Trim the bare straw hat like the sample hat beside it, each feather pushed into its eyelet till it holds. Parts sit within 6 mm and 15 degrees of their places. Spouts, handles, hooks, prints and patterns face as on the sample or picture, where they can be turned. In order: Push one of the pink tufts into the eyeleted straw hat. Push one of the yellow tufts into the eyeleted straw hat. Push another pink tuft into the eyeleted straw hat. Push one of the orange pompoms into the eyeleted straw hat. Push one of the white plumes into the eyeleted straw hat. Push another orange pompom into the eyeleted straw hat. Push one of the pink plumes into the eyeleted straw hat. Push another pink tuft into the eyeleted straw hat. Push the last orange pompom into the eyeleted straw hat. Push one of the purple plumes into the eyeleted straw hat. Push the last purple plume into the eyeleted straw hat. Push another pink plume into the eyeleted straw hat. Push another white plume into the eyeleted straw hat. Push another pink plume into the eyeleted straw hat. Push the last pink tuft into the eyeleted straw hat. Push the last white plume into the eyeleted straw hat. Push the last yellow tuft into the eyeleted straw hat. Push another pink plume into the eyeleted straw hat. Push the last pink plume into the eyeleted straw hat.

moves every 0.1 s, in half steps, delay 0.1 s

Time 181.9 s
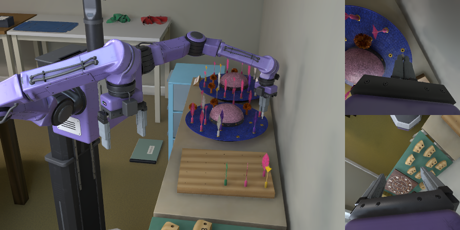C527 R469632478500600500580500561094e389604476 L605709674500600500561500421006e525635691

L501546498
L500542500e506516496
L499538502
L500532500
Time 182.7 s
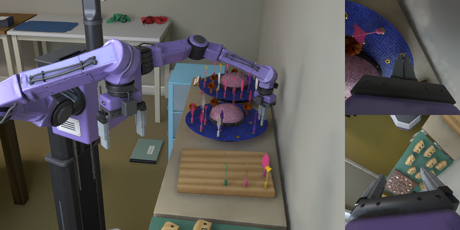C527 R468632478500600500580500561094e389604476 L605719674501600500561500421006e527638688

L502500501
L502498501
hold
hold
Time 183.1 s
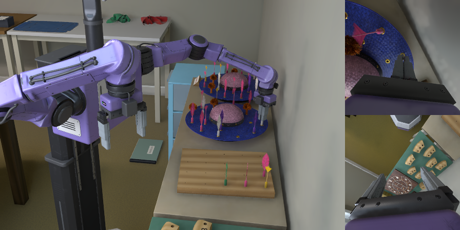C527 R469632478500600500580500561094e389604476 L605719674500600500561500421006e527637689

hold
L500498500500500500516
hold
L500498500
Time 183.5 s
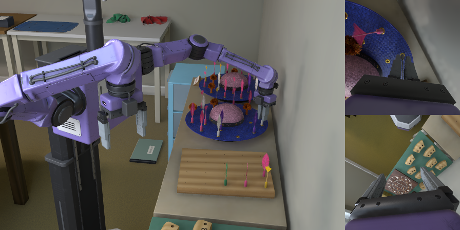C527 R469632478500600500580500561094e389604476 L605719674500600500561500421022e527637689

hold
L500488500
L500468500
L500440500
L500412500
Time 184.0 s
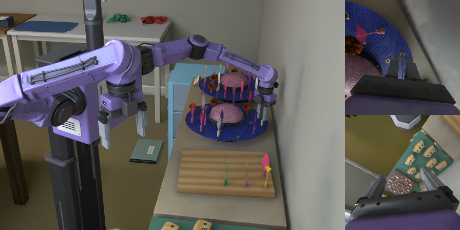C527 R469632478500600500580500561094e389604476 L605717674500600500561500421022e526636690

L500388500
L500372496
L496382479500494500500
L491412447500482500500
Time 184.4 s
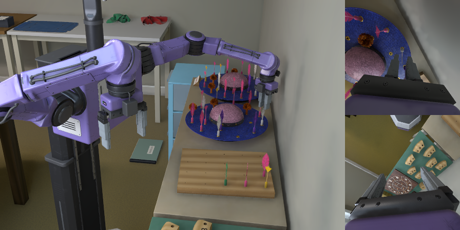C527 R469632478500600500580500561094e389604476 L605699674500600500561500421022e523632693

L488448418499468502500
L484476399499458502500e516488483
L484490395499454502500e517492479
L482498394500452500500
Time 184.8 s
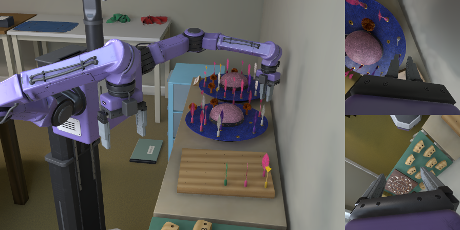C527 R469632478500600500580500561094e389604476 L603689661500600500574500432022e525630691

L482502394500450500510
L482504394500450500500
L483508392499450502500
L485512393499450502500
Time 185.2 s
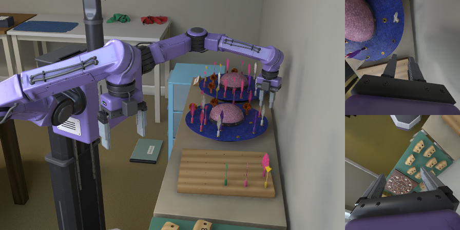C527 R469632479500600500580500561094e389604476 L600690644500600500589500455032e528627685

L485512393500450500500
L482514394500450500500e526490450
L482512394498450499500
L482514394498450499500
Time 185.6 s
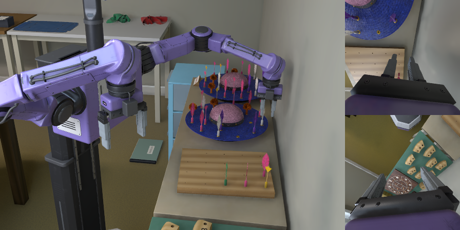C527 R469632478500600500580500561094e389604476 L597692626500600501598500482032e533625677

L484514395498450499500
L484514395500450500500
L484514395500450500500
L482512394500450500500e520490424
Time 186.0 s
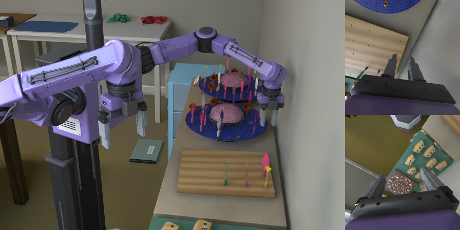C527 R469632478500600500580500561094e389604476 L594694609500600500599500511032e537622666

L482512394500452500500e519498421
L482514394498452499500
L482514394498450499500
L485514393498450499500
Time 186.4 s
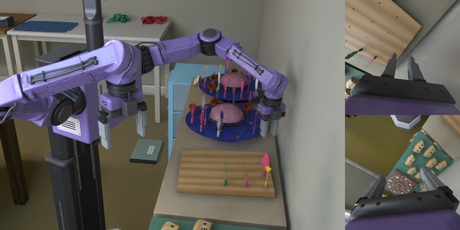C527 R469632478500600500580500561094e389604476 L591697592500600500593500538032e539622652

L484514395500450500500
L484514395500450500500
L484512401500454500500
L486514412498460499500e493514422
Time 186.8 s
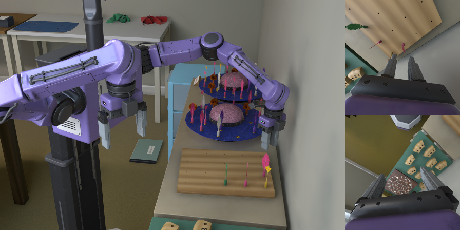C527 R469632478500600500580500561094e389604476 L589699574500600501578500562032e539622636

L488518433498470499500e494520439
L492522456498480499500e496520462
L496522477498488499500e499518480
Le501510492
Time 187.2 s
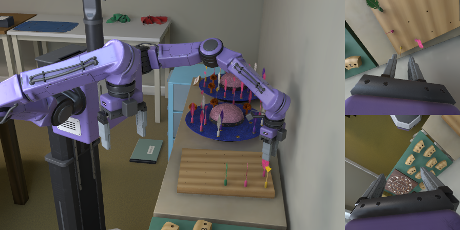C527 R469632478500600500580500561094e389604476 L587702563500600500566500575032e538625628

hold
L500502500
hold
hold
L502526501
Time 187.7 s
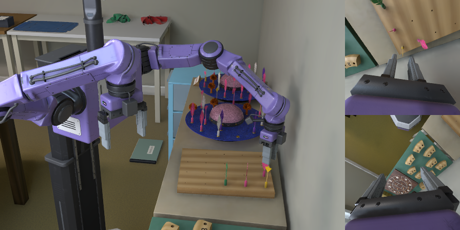C527 R469632478500600500580500561094e389604476 L587703563500600500565500576032e538625628

L502556501
L502590501
L502604501
L502596501
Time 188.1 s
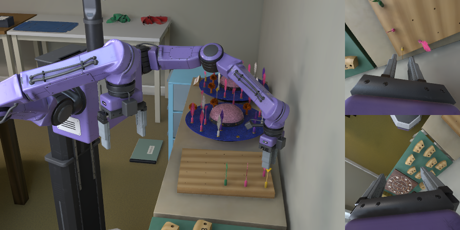C527 R469632478500600500580500561094e389604476 L587712563500600500565500576032e538631625

L500578500500500500494
L498550499
L500528500
hold
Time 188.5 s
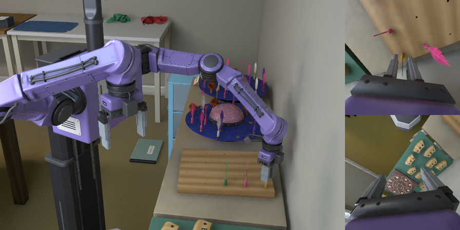C527 R469632478500600500580500561094e389604476 L587725563499600500565500576026e538638622

hold
hold
L500500500500500500474
hold
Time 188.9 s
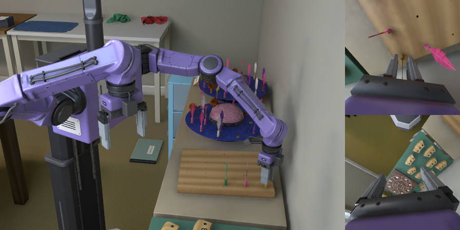C527 R469632478500600500580500561094e389604476 L587726563500600500565500576012e538638622

hold
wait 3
L499484502
L499466502e505482515
L500438506e507464526
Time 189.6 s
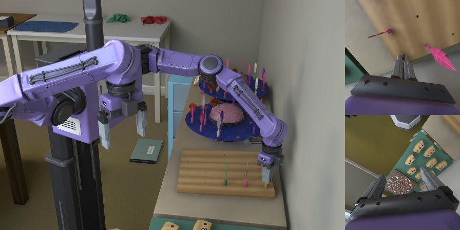C527 R469632478500600500580500561094e389604476 L587725563500600500565500576006e538637623

L497416514
L497394529500498500500
L494380541500494500500
L495372550500490500500e499418566
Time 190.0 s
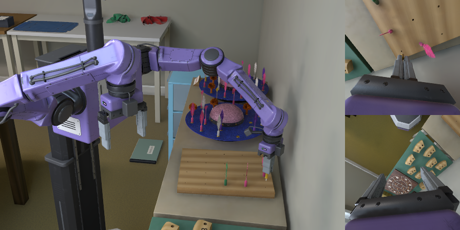C527 R469632478500600500580500561094e389604476 L587711565500600500565500576006e539626630

L495374556502486501500e493426571
L492400579502480501500
L489434603501474503500
L488470627501468503500
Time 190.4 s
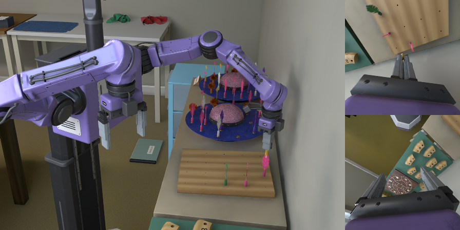C527 R469632478500600500580500561094e389604476 L586692575501600500558500581006e538615644

L488490637501464503500e481482622
L488502642501464503500
L486506643502462501500
L486508643502464501500
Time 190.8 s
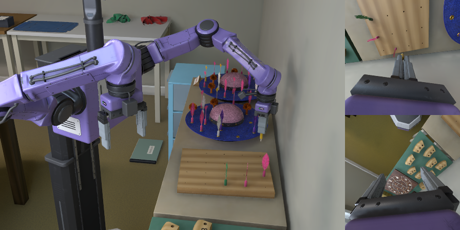C527 R469632479500600500580500561094e389604476 L585690597500600500541500591006e534612664

L486508643502462501500
L486510643501462503500e453530612
L488510644499462502500
L487510646500462500500
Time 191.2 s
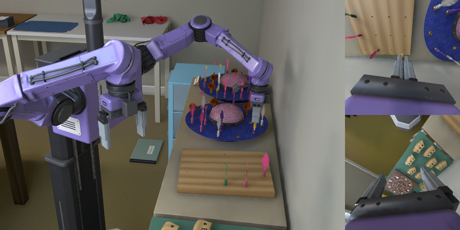C527 R469632478500600500580500561094e389604476 L582691620500600500521500598006e527616683

L488510644502462501500
L486510643502462501500
L485510640502462501500
L484510642502464501500
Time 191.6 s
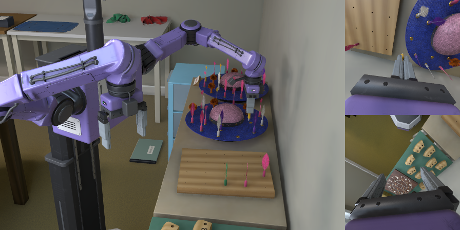C527 R469632478500600500580500561094e389604476 L580692646501600499498501600006e516628700

L486512643502464501500e427636553
L488512644501462503500e433624533
L487512646503462503500
L485510645503462503500
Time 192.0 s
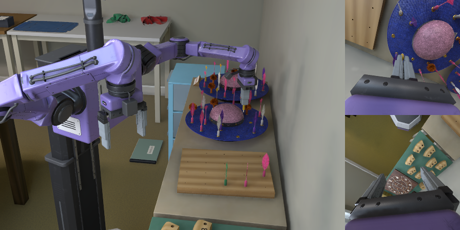C527 R469632479500600500580500561094e389604476 L579693666501600499480501598006e504649707

L485510645504462501500
L484510647502462501500
L484514647502462501500e462542504
L486528643502464501500e468540500
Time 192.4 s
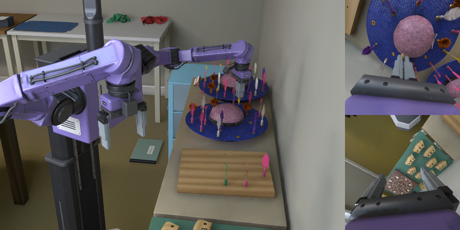C527 R469632478500600500580500561094e389604476 L577694689500600499460501592006e496658709

L487542635502464501500e475538497
L489554614502470501500e483532495
L490556591502476501500
L494550558
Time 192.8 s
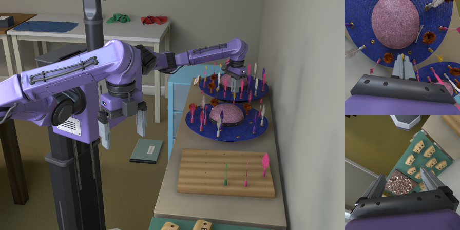C527 R469632478500600500580500561094e389604476 L575701710500600499444501583006e493664708

L496542533502492501500
L497528514
hold
hold
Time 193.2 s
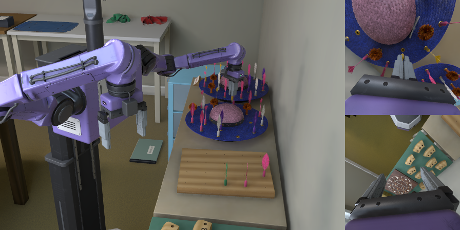C527 R469632478500600500580500561094e389604476 L575707715500600500440500580006e492665708

L500500500
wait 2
L500516500
L502530501
L502544501
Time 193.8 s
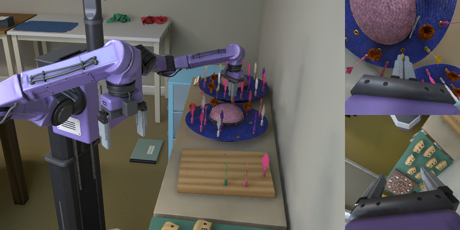C527 R469632478500600500580500561094e389604476 L575709715500600500440500580006e492666708

L502544501e496500500
L500542500e494496504
L500538500e494492504
L498534499
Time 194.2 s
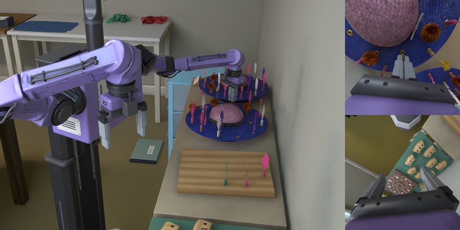C527 R469632478500600500580500561094e389604476 L575716716500600500440500580006e491665708

L500528500
L500520500
hold
L499508502
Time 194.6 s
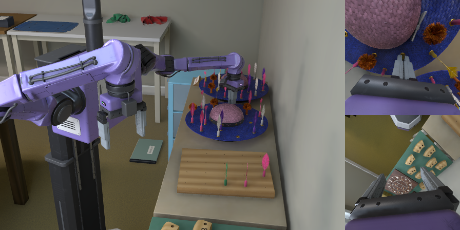C527 R468632478500600500580500561094e389604476 L575718715501600500440500580006e491665708

L499500502
L499498502
hold
hold
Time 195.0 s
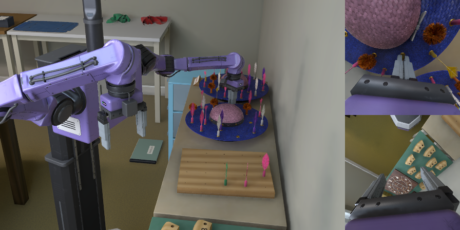C527 R469632478500600500580500561094e389604476 L575718716500600500440500580006e491665708

hold
L500496500
hold
L500494500
hold
hold
L498498499
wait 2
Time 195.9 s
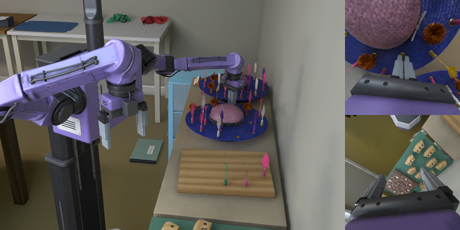C527 R469632479500600500580500561094e389604476 L575718716500600500440500580006e491665708

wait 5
L500498500500500500516
hold
hold
hold
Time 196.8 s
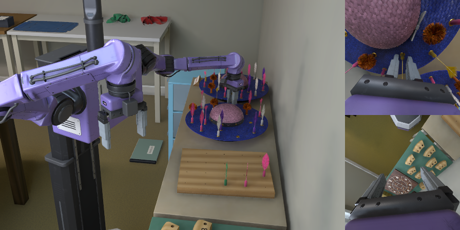C527 R469632478500600500580500561094e389604476 L575718716500600500440500580022e491665708

hold
L500488500
L500464500
L500434500
L500408500e505474509
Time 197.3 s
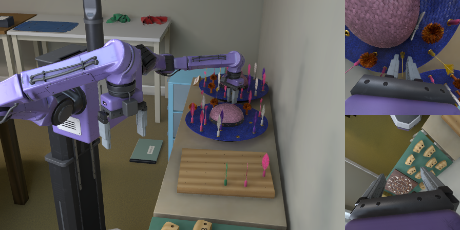C527 R469632479500600500580500561094e389604476 L575714716500600500440500580022e491663709

L500390494e510470508
L501378487e516462509
L506396459500506500500e516460509
L509430419500514500500e517466505
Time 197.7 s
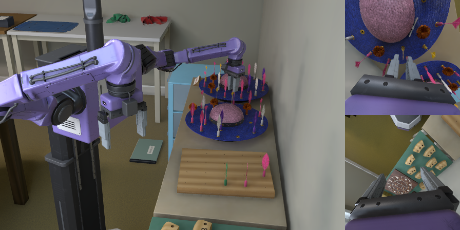C527 R469632479500600500580500561094e389604476 L575695714501600500440500580022e493658710

L512466384499522502500e522472500
L515484366501528503500e527474496
L515492361499532502500
L515494360500532500510
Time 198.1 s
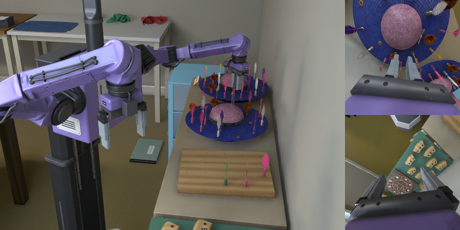C527 R469632478500600500580500561094e389604476 L577691694500600501452499588022e497653710

L515494360498532499500
L515494360498532499500
L515494360498532499500
L515496360498532499500
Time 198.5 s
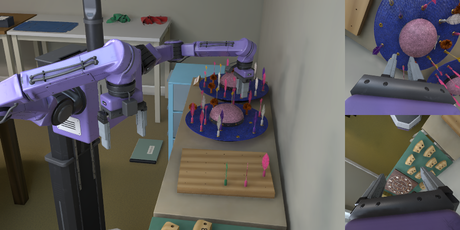C527 R469632478500600500580500561094e389604476 L579690671500600501468499595032e505644708

L516498358498532499500
L515502360498532499500
L515508360498532499500
L515514360498532499500
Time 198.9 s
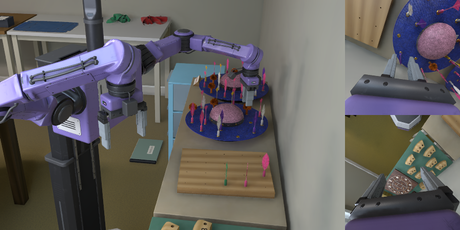C527 R469632478500600500580500561094e389604476 L582690646500600501488499599032e516630700

L517520360498532499500
L517522360498532499500
L517522360498532499500
L515522360498532499500e561474391
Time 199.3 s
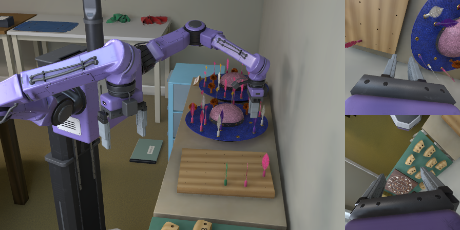C527 R469632478500600500580500561094e389604476 L584693626500600501504499600032e527619684

L515522360498532499500e556488387
L518522359498532499500e551500383
L518522359498532499500
L518522359498532499500
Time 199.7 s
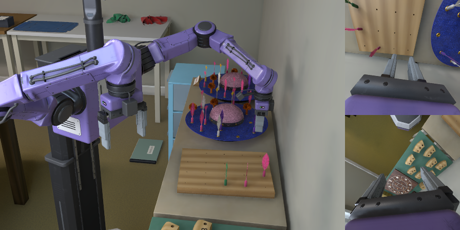C527 R469632478500600500580500561094e389604476 L587697600499600501524499597032e536618665

L515522370496530499500
L513522387497526497500
L511522418497520497500
L508526447499512497500
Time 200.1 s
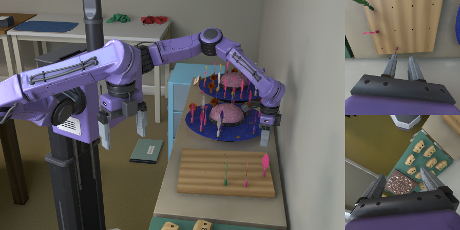C527 R469632478500600500580500561094e389604476 L588701584499600501536500593032e539620647

L506522474
hold
hold
hold
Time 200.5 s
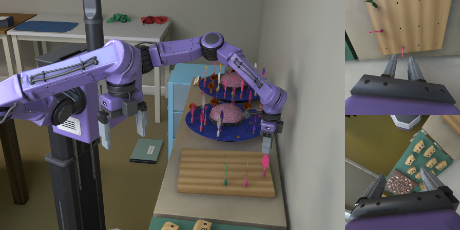C527 R469632478500600500580500561094e389604476 L589703581500600500538500592032e540622644

L500504500
L502526501e504522500
L504556501
L504588501
L502604501
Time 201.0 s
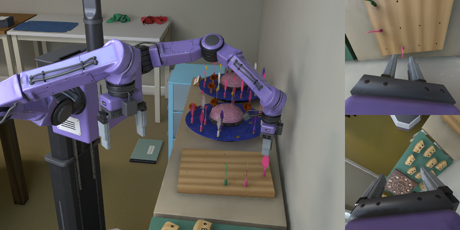C527 R468632478500600500580500561094e389604476 L589708581500600500538500592032e541626643

L500596500
L500576500498502499494
L500548500
L500528500
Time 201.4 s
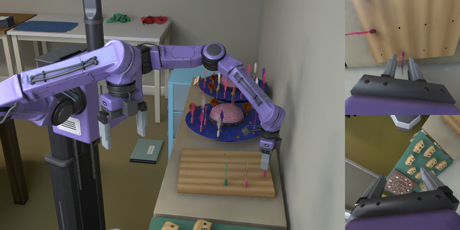C527 R469632478500600500580500561094e389604476 L589724581500600500539500592026e541633639

hold
hold
hold
L500500500500500500474
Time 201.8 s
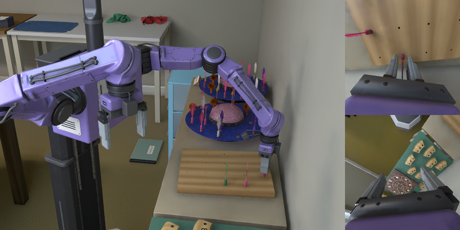C527 R469632478500600500580500561094e389604476 L589726581500600500539500592026e541634639

hold
hold
hold
hold
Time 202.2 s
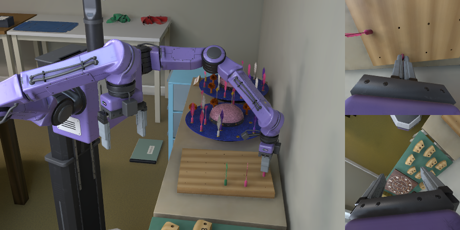C527 R469632478500600500580500561094e389604476 L589726581500600500539500592006e541634639

hold
L500484500
L499466502
L501440509e498468525
L499422523500496500500e499460540
